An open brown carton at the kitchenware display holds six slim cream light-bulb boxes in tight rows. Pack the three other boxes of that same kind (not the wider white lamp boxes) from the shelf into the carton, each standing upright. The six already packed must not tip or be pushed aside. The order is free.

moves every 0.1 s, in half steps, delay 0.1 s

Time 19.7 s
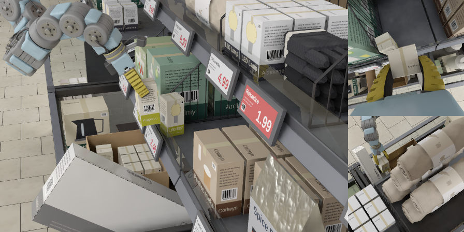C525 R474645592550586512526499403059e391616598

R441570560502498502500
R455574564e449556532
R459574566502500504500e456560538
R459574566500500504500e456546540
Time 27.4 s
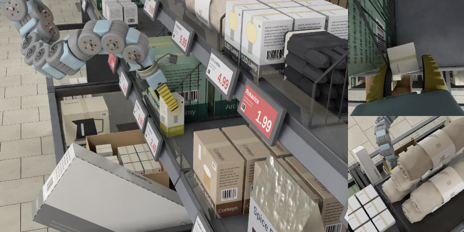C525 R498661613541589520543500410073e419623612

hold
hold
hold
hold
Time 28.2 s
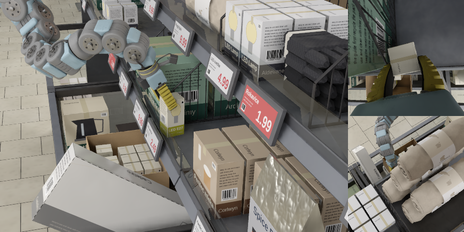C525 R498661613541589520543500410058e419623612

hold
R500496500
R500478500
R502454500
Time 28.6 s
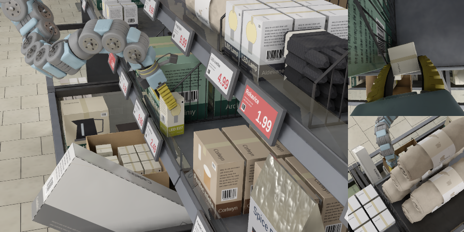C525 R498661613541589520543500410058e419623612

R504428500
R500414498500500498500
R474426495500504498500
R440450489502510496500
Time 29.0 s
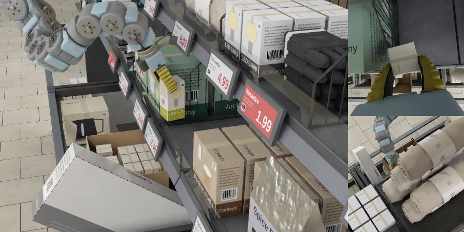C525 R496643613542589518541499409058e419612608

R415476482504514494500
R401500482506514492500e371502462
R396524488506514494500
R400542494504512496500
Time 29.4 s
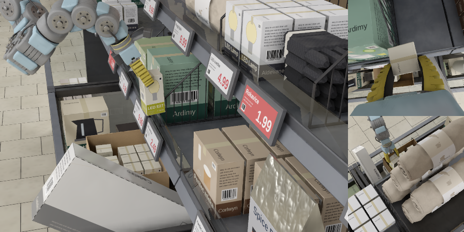C525 R478641609548587515532499405057e401611602

R416566506504508498500
R435584513502504500500
R449594518502502504500e453580528
R459596522500500504500e468588535
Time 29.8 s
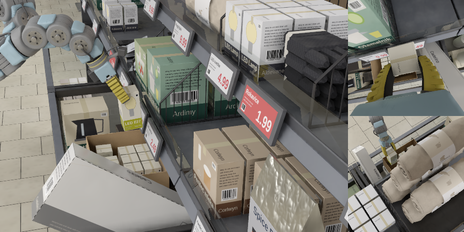C525 R461657611549586513527499404058e377619603

R465596525500500504500e464570541
R465596525498500506500e462554542
R463596524498500506500e468562545
R465588523498500504500e470558545
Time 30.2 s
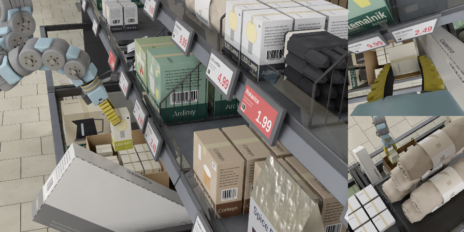C525 R453679616546588513527500404057e369635612

R473566517498500504500
R484544511
R494520504
hold
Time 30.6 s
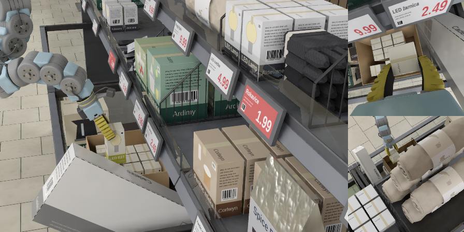C525 R448692620544589512527500404058e364645620

hold
R496522500
R496548500
R496572502
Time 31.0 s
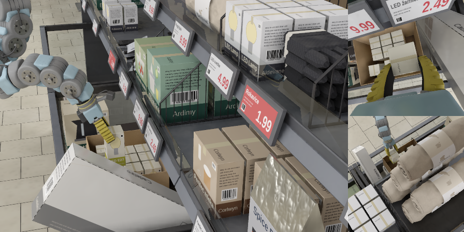C525 R447698620543589512527500404057e363647621

R498590498
R500600500
R500602498
R498590500
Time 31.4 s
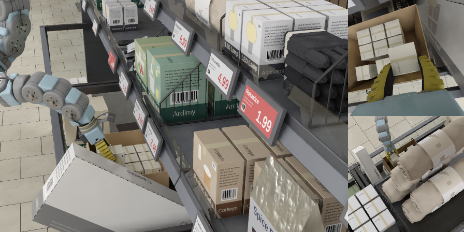C525 R447717620543589513527501404057e363655624

R498576500
R498562500
R500548500
R498542500
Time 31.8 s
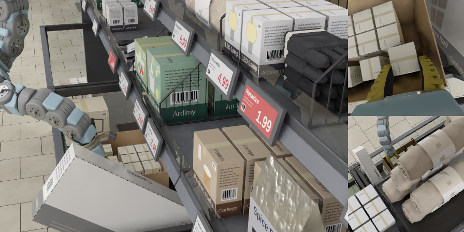C525 R447734620544589512527500404058e365665629

R498536500500502500512
R502518500
R500504500
hold
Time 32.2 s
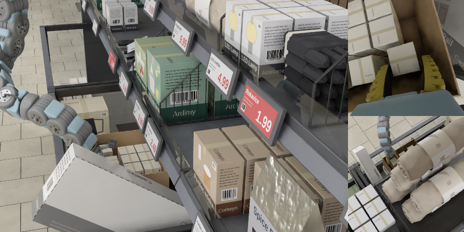C525 R447739620544589512526500404070e366668630

hold
hold
R500482500
R500462500
R502440498e491464482
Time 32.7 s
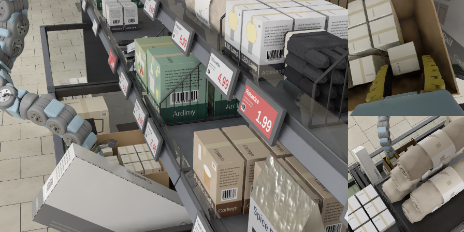C525 R447737620544589512526500403071e366667630

R500424500
R492416500500498502500
R486414503500498504509
R476414505500500504500
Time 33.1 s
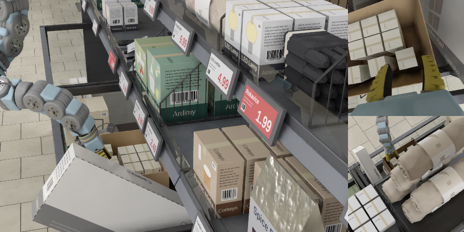C525 R446719620543590511526499404071e362655625

R464420508500500508517
R460426510500498510500e482474497
R462434506500498510504e488488501
R468450505500500508500
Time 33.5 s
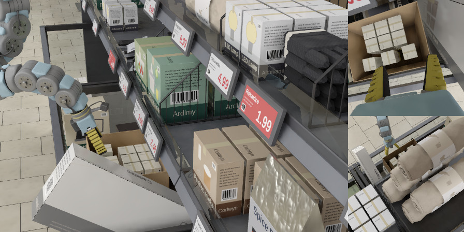C525 R439703622538592509526499404088e358648624

R478468501502500506500
R490484502
hold
hold
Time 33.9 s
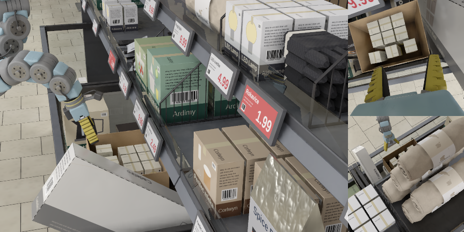C525 R434695623535593509526500404092e356646624

hold
hold
hold
R502498500
hold
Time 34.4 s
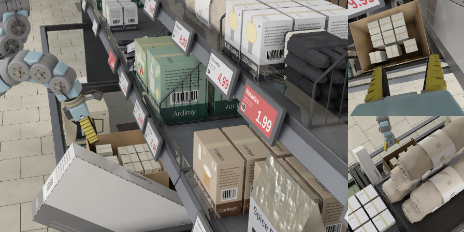C525 R434695623534593510526500404092e356646624

hold
hold
hold
hold
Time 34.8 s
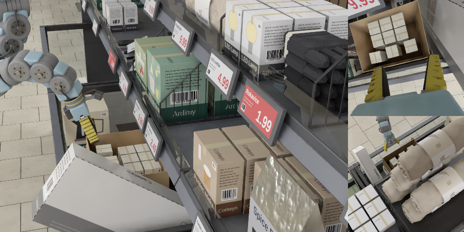C525 R434695623535593510527500404092e356646624

hold
hold
hold
hold
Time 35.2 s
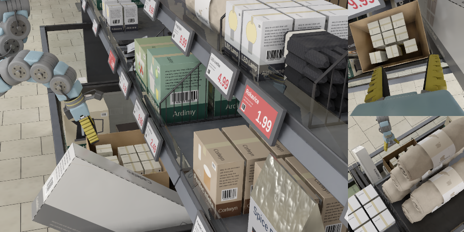C525 R434695623534593510526500404092e356646624

done
